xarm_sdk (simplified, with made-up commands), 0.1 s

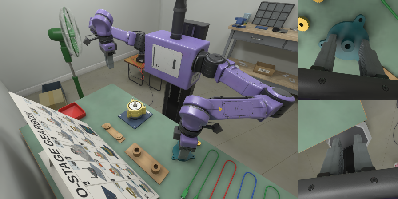R 376 -189 152, 0 0 -100, -28 -96 0, 22. L 464 343 19, 0 0 -100, 86 52 0, 40. Camera 770 424 501, -59 -49 -64, -66 75 3
right.set_servo_cartesian([376.3, -188.6, 152.1, 179.9, 0.2, -16.5])
right.set_gripper_position(194)
left.set_servo_cartesian([464.0, 343.3, 18.9, -179.9, -0.3, 121.1])
left.set_gripper_position(359)

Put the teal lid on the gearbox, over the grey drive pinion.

left.set_servo_cartesian([463.2, 343.1, 18.8, -179.9, -0.2, 121.1])
left.set_gripper_position(0)
